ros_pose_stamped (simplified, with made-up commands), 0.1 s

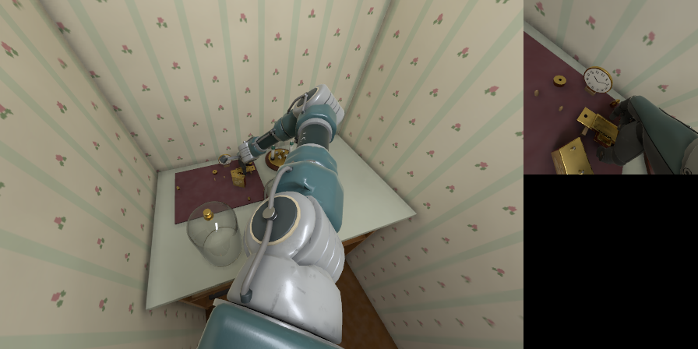R 349 -634 42, -1 1 -100, 57 -82 -1, 37, tips 15 11 125, 15 81 125, 6 44 74, -10 40 66, -21 39 59. Base. Head -73 49. Camera 75 -82 697, 20 -63 -75, -95 -30 0
pose: {position: {x: 0.3487, y: -0.6344, z: 0.0416}, orientation: {x: -0.954, y: -0.298, z: 0.003, w: 0.004}}
gripper: {position: 0.0366}
thumb: {thumb_x: 0.0149, thumb_y: 0.0109, thumb_z: 0.1247}
index: {index_x: 0.0151, index_y: 0.0813, index_z: 0.1253}
middle: {middle_x: 0.0059, middle_y: 0.0437, middle_z: 0.0741}
ring: {ring_x: -0.0096, ring_y: 0.0405, ring_z: 0.0659}
little: {little_x: -0.0214, little_y: 0.0394, little_z: 0.0594}
base: {forward: 0.0000, left: 0.0000, turn_left: 0.000}
head: {pan: -1.266, tilt: 0.850}

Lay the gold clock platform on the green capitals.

pose: {position: {x: 0.3485, y: -0.6343, z: 0.0344}, orientation: {x: -0.954, y: -0.298, z: 0.003, w: 0.003}}
gripper: {position: 0.0296}
thumb: {thumb_x: 0.0149, thumb_y: 0.0143, thumb_z: 0.1247}
index: {index_x: 0.0150, index_y: 0.0774, index_z: 0.1253}
middle: {middle_x: 0.0057, middle_y: 0.0434, middle_z: 0.0738}
ring: {ring_x: -0.0096, ring_y: 0.0405, ring_z: 0.0660}
little: {little_x: -0.0213, little_y: 0.0394, little_z: 0.0594}
